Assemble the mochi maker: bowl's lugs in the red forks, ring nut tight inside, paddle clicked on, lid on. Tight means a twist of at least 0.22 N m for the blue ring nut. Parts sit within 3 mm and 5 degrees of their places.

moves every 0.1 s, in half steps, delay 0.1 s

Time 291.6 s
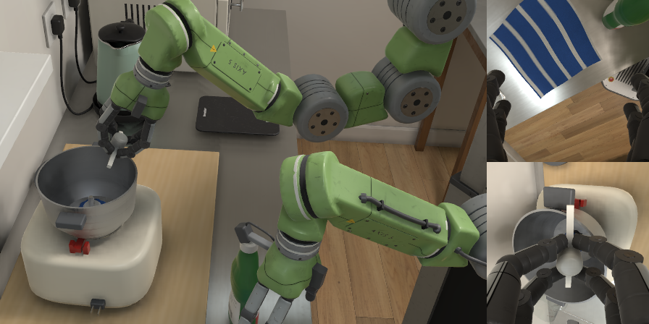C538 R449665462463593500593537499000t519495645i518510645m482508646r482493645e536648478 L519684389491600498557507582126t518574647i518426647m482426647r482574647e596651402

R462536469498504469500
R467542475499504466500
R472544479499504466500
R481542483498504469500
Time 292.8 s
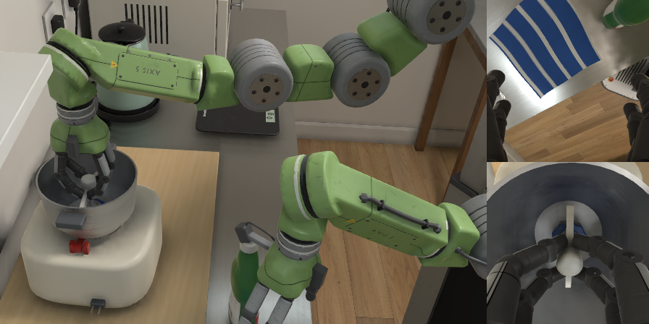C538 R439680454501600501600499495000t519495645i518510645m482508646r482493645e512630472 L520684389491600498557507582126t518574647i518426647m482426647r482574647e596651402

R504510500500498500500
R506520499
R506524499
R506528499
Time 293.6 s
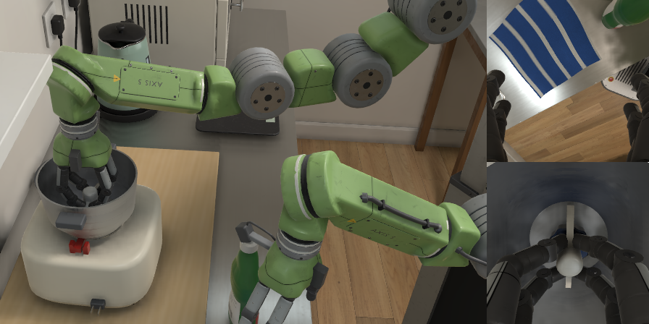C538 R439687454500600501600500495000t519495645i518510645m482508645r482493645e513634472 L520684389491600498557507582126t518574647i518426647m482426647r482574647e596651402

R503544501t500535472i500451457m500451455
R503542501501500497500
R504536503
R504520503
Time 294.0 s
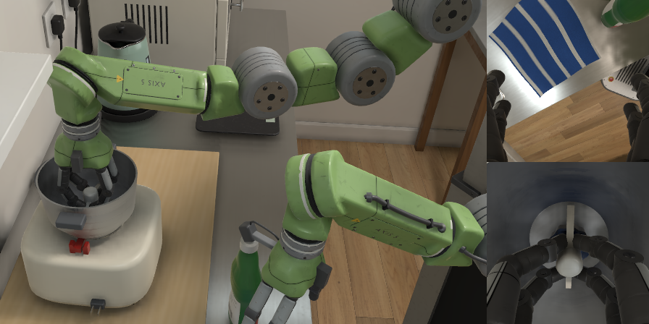C538 R439687454499600501600501496000t519495645i518510645m482508645r482493645e513635472 L521683389490600498557507582126t518574647i518426647m482426647r482574647e596651402

R504504503
R504494503
R505488502
R505486502
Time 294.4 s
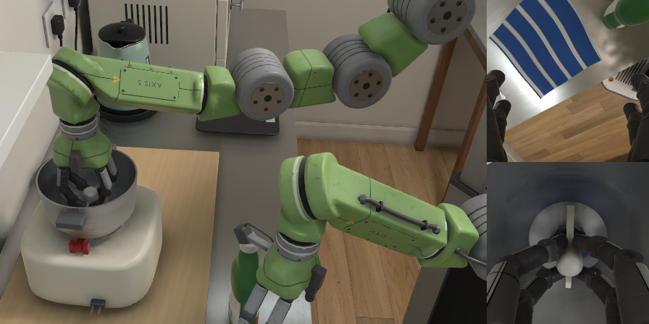C538 R439687454501600501600499496000t519495645i518510645m482508645r482493645e513634472 L519684389491600499557506582126t518574647i518426647m482426647r482574647e596651402

hold
Re495472498
hold
hold
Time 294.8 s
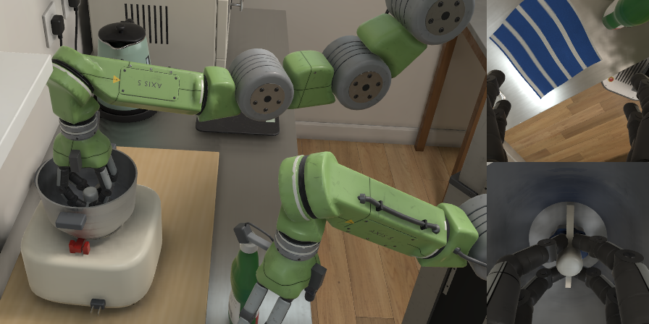C538 R439687454501600501600499496000t519495645i518510645m482508645r482493645e514634472 L519684389491600498557506582126t518574647i518426647m482426647r482574647e596651402

R504488500
R504490500t500528480i500459470m500459469r500540469
R504492500t500510495i500484493m500483493r500516493
R504494500t500499500i500500501m500500501r500500501
R504496503t500499500i500501500m500501500r500499500
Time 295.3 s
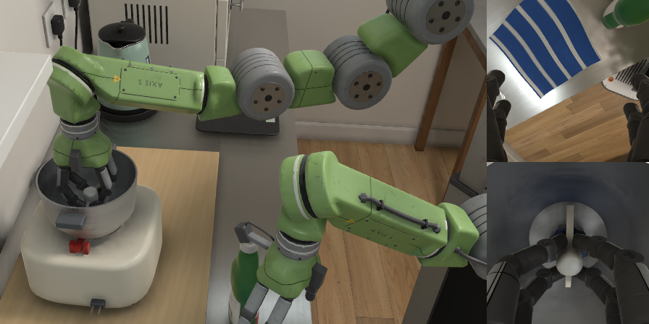C538 R439686454500600501600500495002t519493645i518511646m482510647r482491646e514634472 L520684389491600498557507582126t518574647i518426647m482426647r482574647e596651402

Rt500499499i500501499m500501499r500499499
R504502500t500499500i500501499m500501499r500499499
R504498500t500494500i500504499m500504499r500494499
R505484502500496504500t500487501i500512500m500512499r500488500
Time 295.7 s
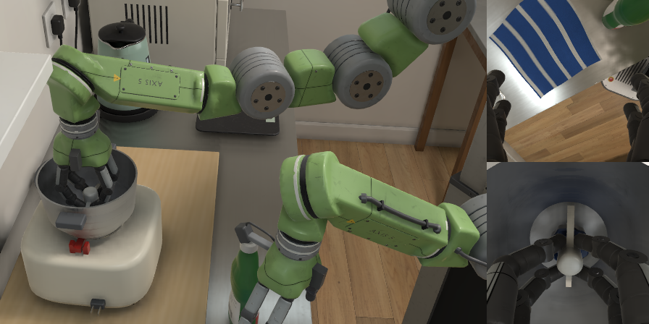C538 R439686454500600501600500496006t519491645i518514646m482512646r482490646e513634472 L519684389491600498557507582126t518574647i518426647m482426647r482574647e596651402

R506466506501490511500t500484501i500516501m500516500r500485501
R505444513504484519500t500487501i500511501m500512501r500488501
R501426522506476527500i500504501
R497418536508470530500
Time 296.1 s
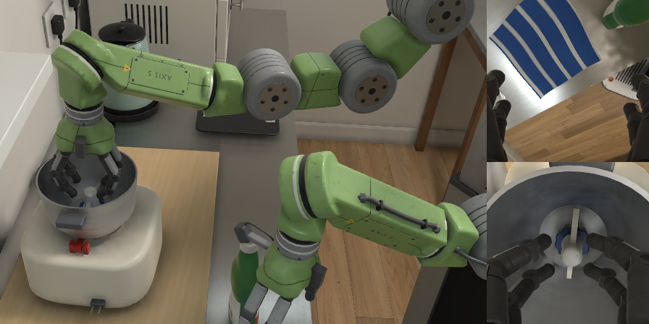C538 R438676456488599502599512507037t519474647i518527647m482526646r482475646e519635474 L519684389491600498557506582126t518574647i518426647m482426647r482574647e596651402

R492426551511466533500
R485442566516464532500r500499500
R478460579518462531500
R473480591520460528500
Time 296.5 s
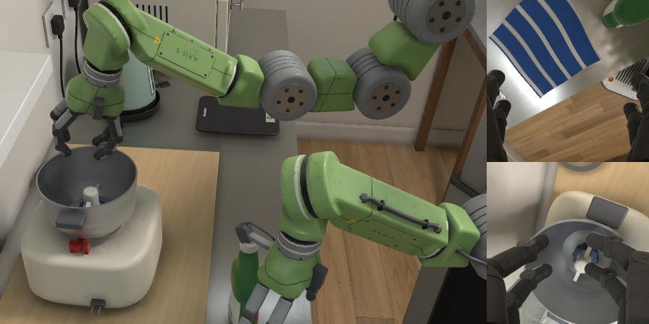C538 R434664469464593505589532533038t519473647i518527647m482527647r482473647e525639479 L520684389491600499557506582126t518574647i518426647m482426647r482574647e596651402

R472496596524460526500
R470512597526462522500
R472524596527462515500
R473540591526462506500
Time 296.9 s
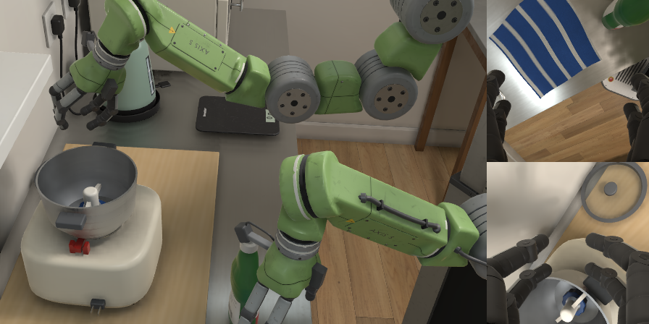C538 R428665487450586508573536558037t519473647i518527647m482527647r482473647e528644485 L519684389491600498557507582126t518574647i518426647m482426647r482574647e596651402

R474556584528462496500
R475568578526464490500
R477574573526466485500
R482580561522474485500
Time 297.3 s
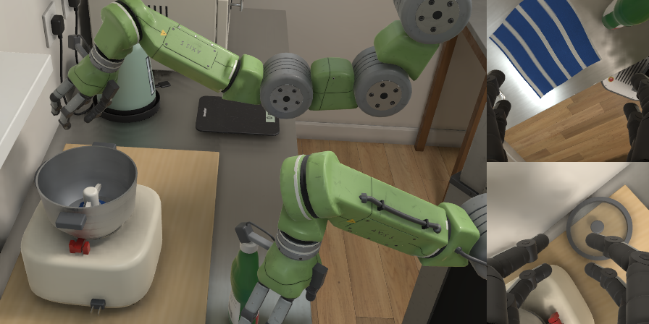C538 R422679506452587511553518583037t519473647i518527647m482527647r482473647e525647494 L519684389491600498557507582126t518574647i518426647m482426647r482574647e596651402

R485584547517480486500
R491588533511490487500
R494588522509496488500
R498584513506500490500
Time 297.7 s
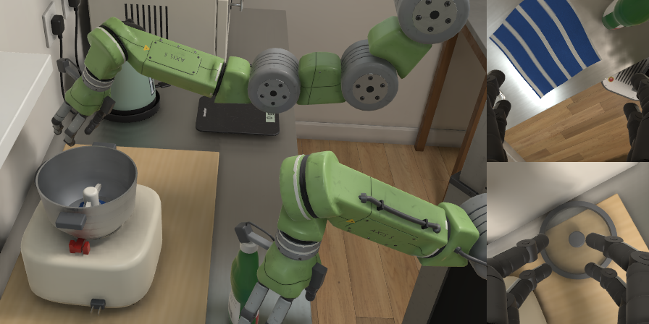C538 R419697515460590515545505589037t519473647i518527647m482527647r482473647e521647497 L519684389491600498557507582126t518574647i518426647m482426647r482574647e596651402

R499576507504502491500
R501554506503502494500
R502532503
R503512501
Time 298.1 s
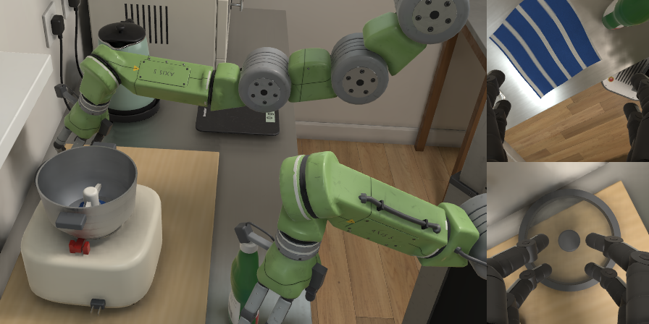C538 R418709516465592518546501589037t519473647i518527647m482527647r482473647e518647497 L519684389491600498557507582126t518574647i518426647m482426647r482574647e596651402

R504502500
R504496500500500500500
hold
hold
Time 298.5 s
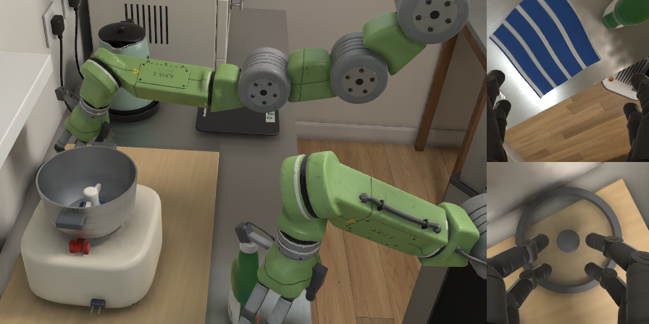C538 R418710516465592518546500589037t519473647i518527647m482527647r482473647e517647497 L520684389491600498557507582126t518574647i518426647m482426647r482574647e596651402

R500506500
R498514501
R496528505500502500500
R492538507t500503500i500497500m500497500r500503500e474478503
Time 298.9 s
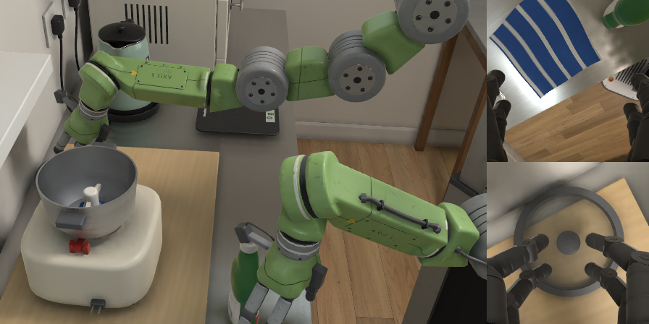C538 R417712517465592518546500589037t519473647i518527647m482527647r482473647e516646497 L519684389491600498557507582126t518574647i518426647m482426647r482574647e596651402

R491540508t500505500i500494500m500495500r500505500
R491534505m500495500
R495526503t500505500i500494500m500495500r500505500
R499514503t500505500i500494500m500495500r500505500
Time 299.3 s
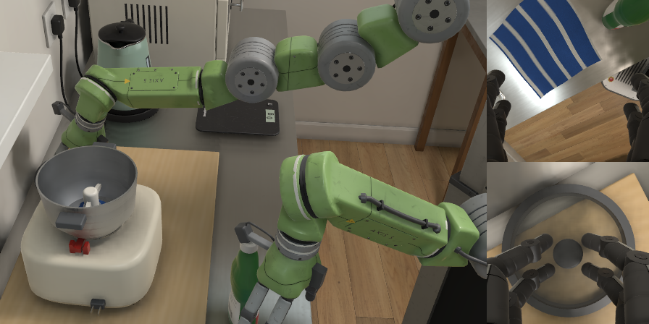C538 R414721518466592518547500588026t519478647i518521647m482522647r482478647e510641498 L519684389491600498557507582126t518574647i518426647m482426647r482574647e596651402

R503506501t500505500i500494500m500495500r500505500
Rt500505500i500494500m500495500r500505500
Rt500505500i500494500m500495500r500505500
Rt500505500i500494500m500495500r500505500
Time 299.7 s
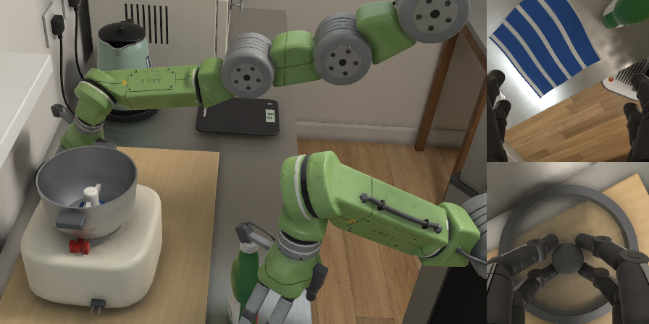C538 R414722518465592518547500588015t519484647i518515647m482517647r482483647e509640499 L520684389491600498557507582126t518574647i518426647m482426647r482574647e596651402

R504502500t500505500i500494500m500495500r500501500
Rt500505500i500499499m500500499
Rt499506497i500489495m500490496r500511496
Rt499512494i500480490m500481492r500521491
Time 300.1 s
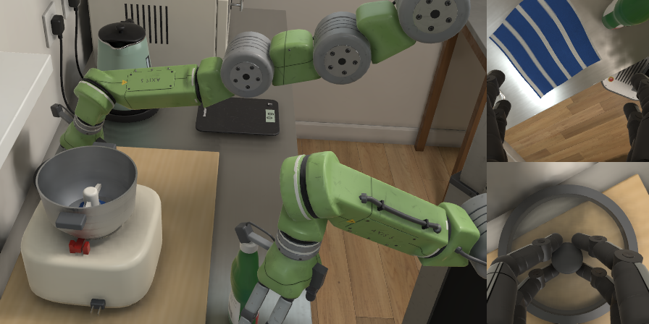C538 R414722518465592518547500588008t519488647i518512647m482516647r482483647e509640499 L520684389491600498557507582126t518574647i518426647m482426647r482574647e596651402

Rt500516491i500473485m500473487r500528486
Ri500475487r500526488
R507494501t500511494i500476487
R506486499
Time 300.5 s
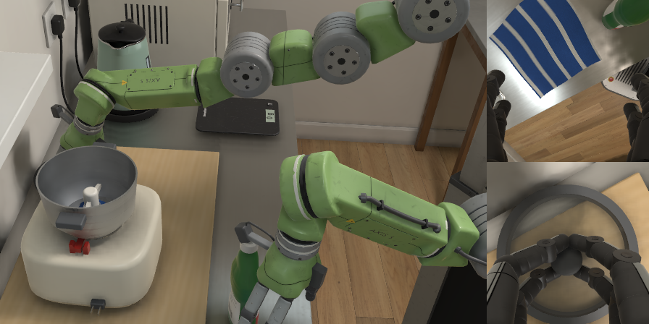C538 R414722518466592518547501588000t519495643i518507645m482512645r482486645e509640499 L519684389491600498557507582126t518574647i518426647m482426647r482574647e596651402

R504468500m500477489
R504446500t499506498i500485493m500484494r500518493
R506428499
R506420499t498508496i500482491m500482492r500521491
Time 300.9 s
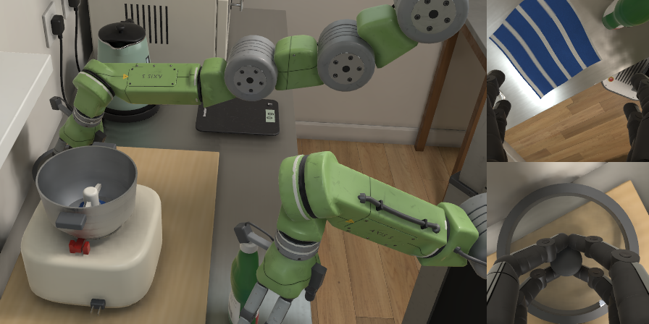C538 R414714518465592518547500588000t520494644i518507645m482511645r482486646e512642498 L519684389491600498557506582126t518574647i518426647m482426647r482574647e596651402

R503430498t498510495i500479489m500479490r500525489
R504452500t498512493i500477487m500476488r500527487
R503476501
hold
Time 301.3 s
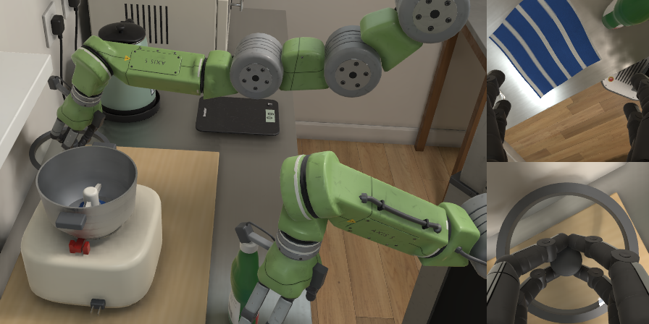C538 R414704518465592518547500588000t520495644i518506645m482511645r482486646e513640498 L520684389491600498557507582126t518574647i518426647m482426647r482574647e596651402

hold
hold
hold
hold
R506494499
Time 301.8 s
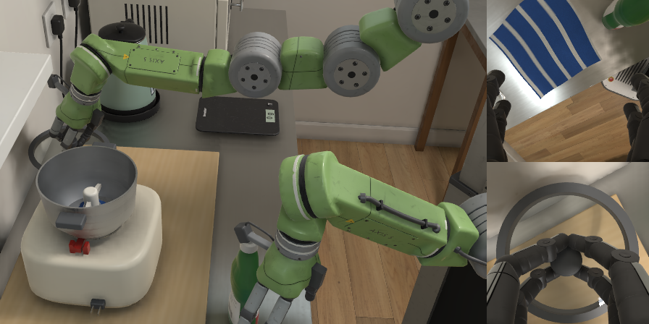C538 R414704518465592518547500588000t520495644i518506645m482511645r482486646e513640498 L519684389491600498557507582126t518574647i518426647m482426647r482574647e596651402

R508494498
hold
hold
hold
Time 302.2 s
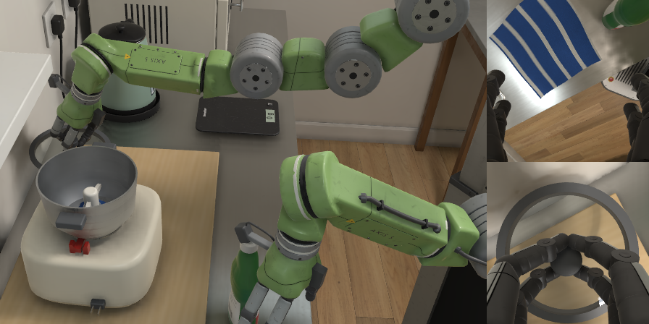C538 R415704518465592518547500588000t520495644i518506645m482511645r482486646e514640498 L519684389491600498557507582126t518574647i518426647m482426647r482574647e596651402

R503486501
R504472503501500502500
R502448503501500506500
R504432503502500508500
R505414497502498512500
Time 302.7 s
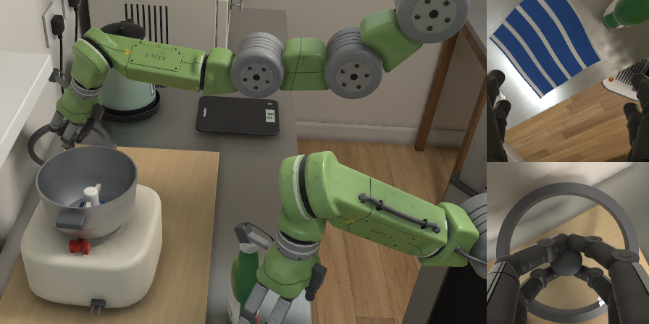C538 R414697519463591519547501588000t520495644i518506645m482511645r482486646e515640498 L519684389491600498557507582126t518574647i518426647m482426647r482574647e596651402

R510406485502496512500
R516402471504494511500
R520404459504492511500
R523410448504490511500
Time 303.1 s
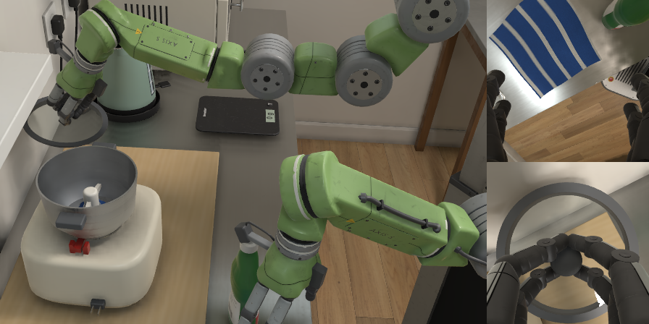C538 R416679515455587519544503590000t520495644i518506645m482511645r482486646e520640495 L519684389491600498557507582126t518574647i518426647m482426647r482574647e596651402

R525414442505490509500
R529420433504488507500
R532430427502486503500
R535446420500484500500
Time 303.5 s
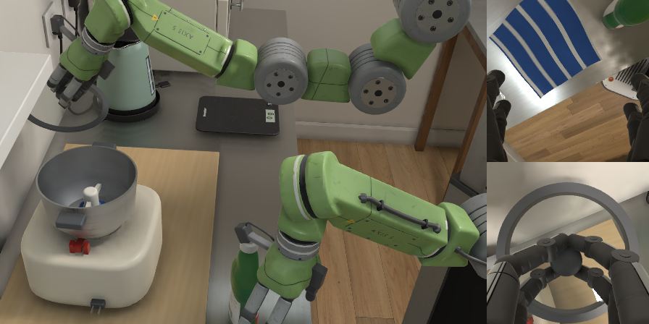C538 R420664505448584518538503593000t520495644i518506645m482511645r482486646e524639492 L519684389491600498557507582126t518574647i518426647m482426647r482574647e596651402

R536460413500482496500
R538478405500480491500
R539490402499480487500
R541498401498480485500
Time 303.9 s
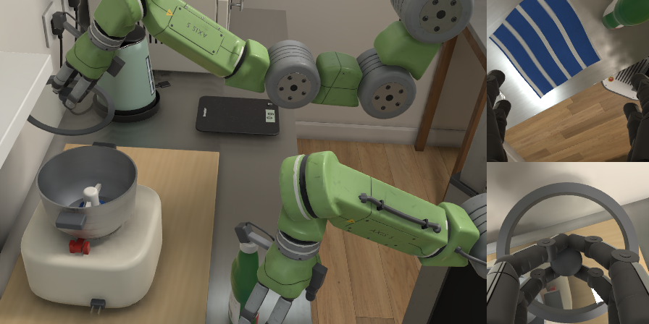C538 R427655485449585511524502597000t520495644i518506645m482511645r482486646e528637484 L519684389491600498557507582126t518574647i518426647m482426647r482574647e596651402

R540502404497480483500
R539510407497482483500
R535514416496482484500
R530518428497486486500
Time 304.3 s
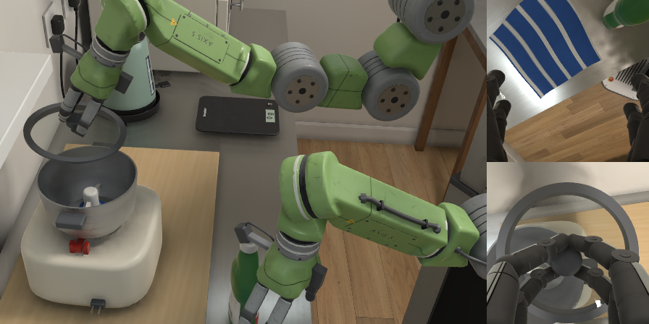C538 R434656468457590505513501599000t520495644i518506645m482511645r482486646e529634479 L519684389491600498557507582126t518574647i518426647m482426647r482574647e596651402

R526516444498488488500
R520514461500492491500
R512508477499494494500
R508502489
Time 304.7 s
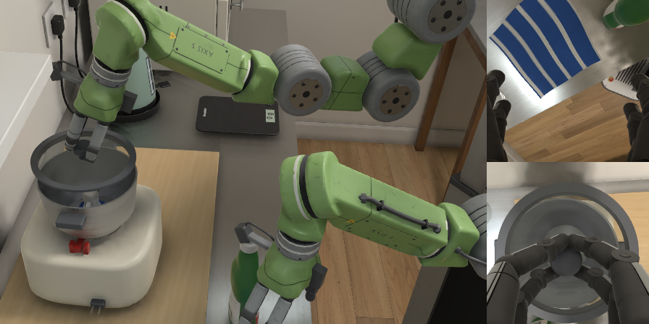C538 R439661456465594500504502600000t520495644i518506645m482511645r482486646e529633475 L519684389491600498557507582126t518574647i518426647m482426647r482574647e596651402

R505498497
R504496500500500500500
hold
hold
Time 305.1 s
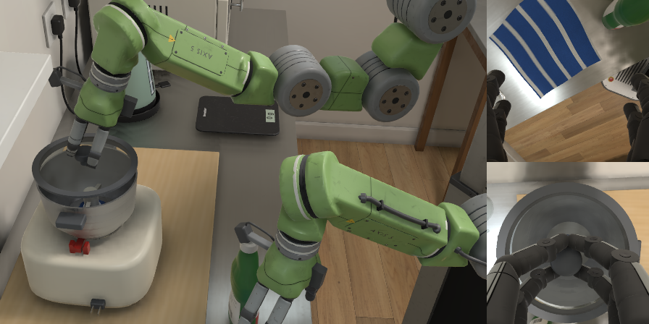C538 R439661454466594499503502600000t520495644i518506645m482511645r482486646e529633474 L519684389491600498557507582126t518574647i518426647m482426647r482574647e596651402

hold
hold
R503498501
hold
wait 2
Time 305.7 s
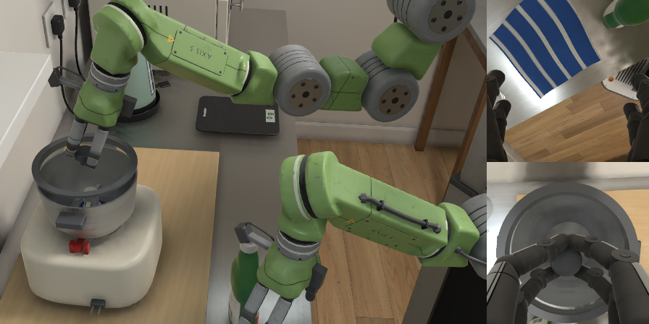C538 R439661454466594499503502600000t520495644i518506645m482511645r482486646e529633474 L519684389491600498557507582126t518574647i518426647m482426647r482574647e596651402

R504500500
R504504500
R506510499
R506514499499500503500
R506516499
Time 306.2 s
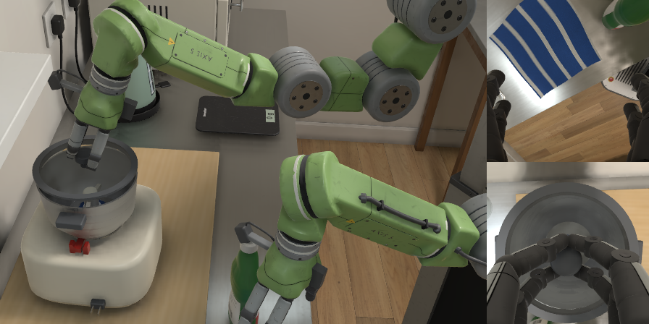C538 R439663454466594499503502600000t520495644i518506645m482511645r482486646e529634475 L519684389491600498557507582126t518574647i518426647m482426647r482574647e596651402

R505514502
R504510500
R504510500
R504506500
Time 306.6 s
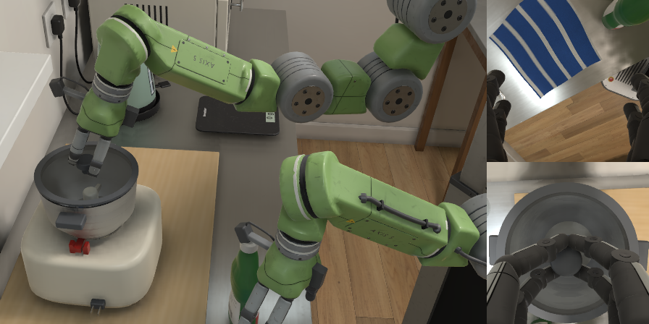C538 R439667454465594499503502600000t520495644i518506645m482511645r482486646e530637475 L519684389491600498557507582126t518574647i518426647m482426647r482574647e596651402

R504502500
hold
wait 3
R504500500t499512494i500478488m500477489r500527488
Rt499503497i500488493m500486493r500517493
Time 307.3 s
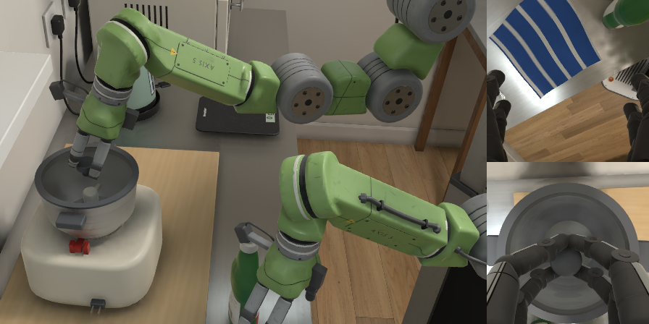C538 R439667454466594499503502600000t520495644i518506645m482511645r482486646e530637475 L519684389491600498557507582126t518574647i518426647m482426647r482574647e596651402

R504498500t499488502i500508500m500504500r500499499
Rt499477502i500522501m500517501r500486500
Rt499476503i500525502m500520502r500484501
Rt499484501i500522501m500521502r500483501
Rt499495501i500509501m500517501r500492501
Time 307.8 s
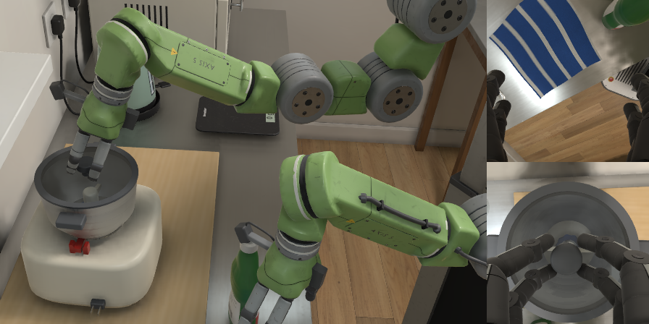C538 R439667454465594499503502600037t519472646i518526646m482523646r482474646e530637475 L520684389491600498557507582126t518574647i518426647m482426647r482574647e596651402

Rt499499500i500502500m500513500r500498500
Rt500501500m500510500r500501500
Ri500498500m500506501
Ri500499500m500503501
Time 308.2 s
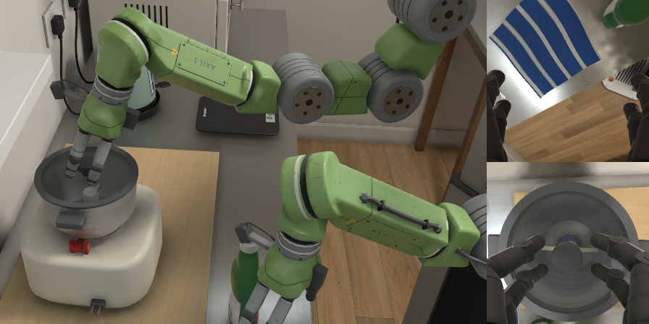C538 R440667454465594499503502600045t518470647i518531647m482535646r482469646e530637475 L520684389491600498557507582126t518574647i518426647m482426647r482574647e596651402

R503500501m500501501
R503498501m500500501
R504494500m500499501
R507488501m500498501
R513474499m500496500
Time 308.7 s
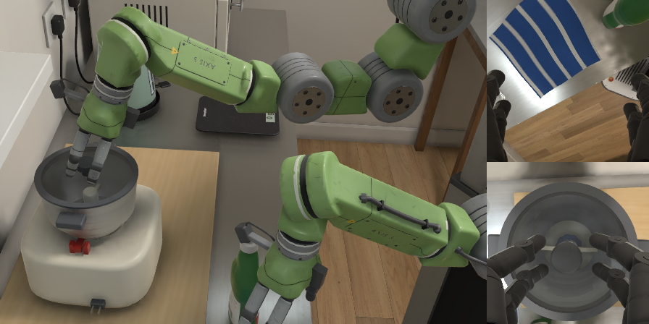C538 R440666454465594499503502600044t519470647i518530647m482535647r482469646e530637475 L519684389491600498557507582126t518574647i518426647m482426647r482574647e596651402

R521462500m500495500
R533452502500500504500
R547450501499500510500
R563456501499500519500
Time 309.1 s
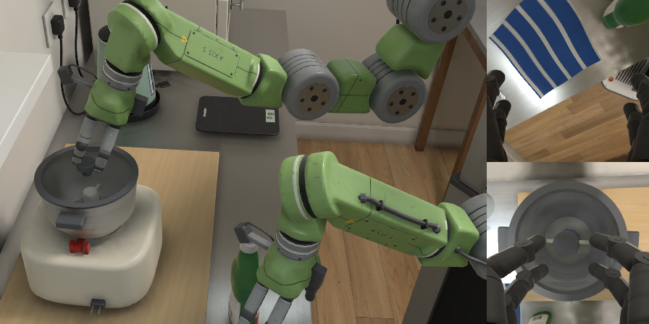C538 R444659455463593499503502600044t519470647i518530647m482531647r482469646e532635475 L519684389491600498557506582126t518574647i518426647m482426647r482574647e596651402

R574462502499500523500
R577470502500500525500e575546511
R570476502499500523500
R553486500500500516500
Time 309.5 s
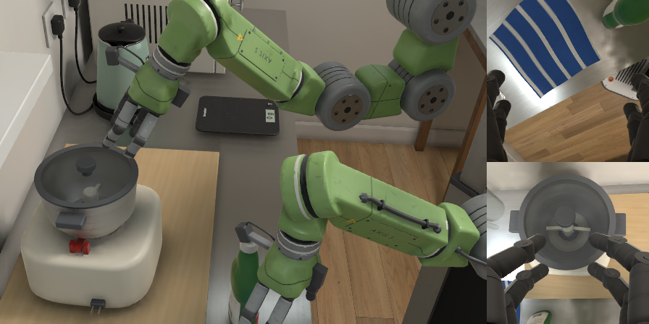C538 R458652455448586498502504600044t519470647i518530647m482530647r482469646e547642477 L520684389491600498557507582126t518574647i518426647m482426647r482574647e596651402

R534488499501500511500
R516496500
Re493520495
Re487518493
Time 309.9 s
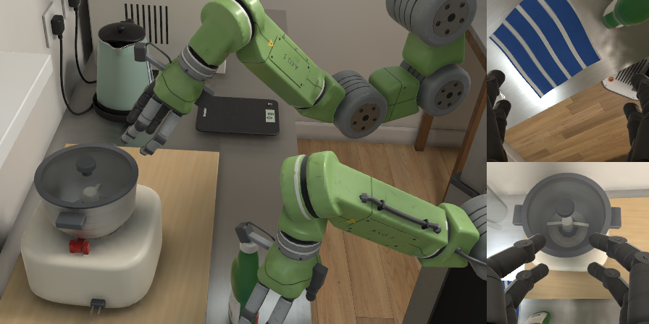C538 R463650455443582499502503600044t519470647i518530647m482530647r482469646e555647479 L520684389491600498557507582126t518574647i518426647m482426647r482574647e595652402

hold
hold
hold
R504498500498500501500
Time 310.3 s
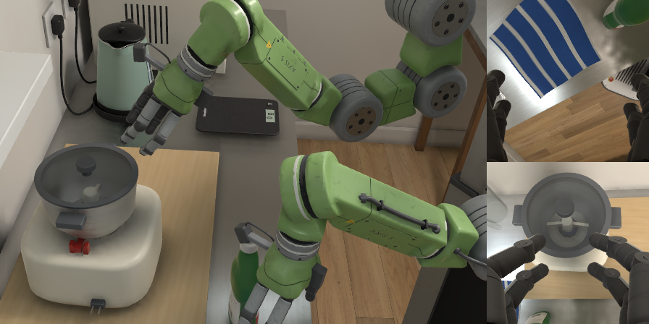C538 R463650455443582499502503600044t519470647i518530647m482530647r482469646e554648478 L519684389491600498557507582126t518574647i518426647m482426647r482574647e596652402

hold
hold
hold
hold
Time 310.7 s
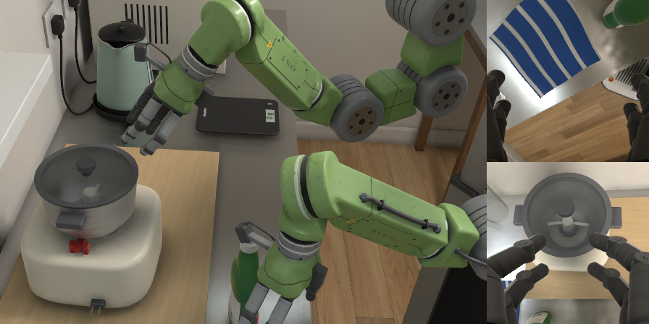C538 R463650455443582498502504600044t519470647i518530647m482530647r482469646e554649478 L520684389491600498557507582126t518574647i518426647m482426647r482574647e596652402

hold
hold
hold
hold
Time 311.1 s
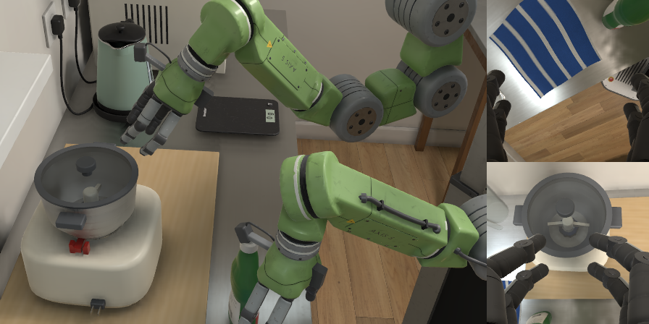C538 R463650455443582498502504600044t519470647i518530647m482530647r482469646e554649478 L520684389491600498557507582126t518574647i518426647m482426647r482574647e596652402

hold
hold
hold
hold
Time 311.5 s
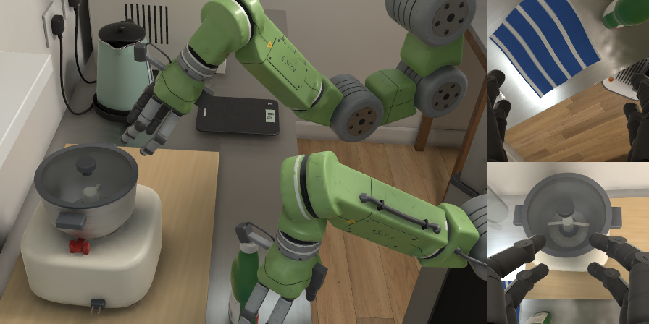C538 R463650455443582498502504600044t519470647i518530647m482530647r482469646e554649478 L520684389491600498557507582126t518574647i518426647m482426647r482574647e596652402

done
